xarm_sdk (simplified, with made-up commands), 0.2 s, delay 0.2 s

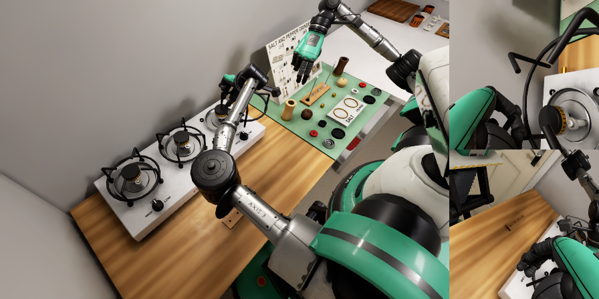R 422 -306 313, 0 0 -100, -26 97 0, 41, tips 15 19 125, 24 75 126, 7 75 126, -10 41 66, -21 39 59. L 590 -87 222, 31 33 -89, -71 71 2, 11, tips 14 -24 124, 18 -30 84, 6 -69 126, -10 -40 65, -21 -39 59. Base. Camera 152 379 790, 40 -43 -81, -71 -71 2
right.set_servo_cartesian([422.2, -305.9, 312.7, 179.9, -0.1, -164.9])
right.set_gripper_position(364)
right.move_thumb(14.9, 18.6, 124.6)
right.move_index(23.9, 74.9, 125.6)
right.move_middle(6.6, 74.5, 125.8)
right.move_ring(-9.6, 40.5, 65.9)
right.move_little(-21.4, 38.6, 59.2)
left.set_servo_cartesian([590.1, -86.5, 221.9, 178.6, 26.9, -135.7])
left.set_gripper_position(94)
left.move_thumb(14.5, -23.9, 124.4)
left.move_index(18.3, -29.6, 83.8)
left.move_middle(6.5, -69.3, 125.5)
left.move_ring(-10.0, -40.2, 64.9)
left.move_little(-21.4, -39.4, 59.4)
base.move(0.0, 0.0, 0.0)

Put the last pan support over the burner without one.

right.set_servo_cartesian([421.8, -305.7, 313.0, 179.9, -0.1, -164.9])
right.set_gripper_position(366)
right.move_thumb(14.9, 19.0, 124.5)
right.move_index(23.9, 74.1, 125.6)
right.move_middle(6.6, 74.6, 125.8)
right.move_ring(-9.6, 40.5, 66.0)
right.move_little(-21.1, 38.6, 58.5)
left.set_servo_cartesian([656.9, -53.5, 212.2, 179.0, 25.6, -135.8])
left.set_gripper_position(85)
left.move_thumb(14.6, -24.1, 124.4)
left.move_index(17.4, -27.7, 81.8)
left.move_middle(6.4, -69.5, 125.6)
left.move_ring(-10.1, -40.5, 65.7)
left.move_little(-21.2, -39.3, 59.3)
base.move(0.0, 0.1, 0.0)
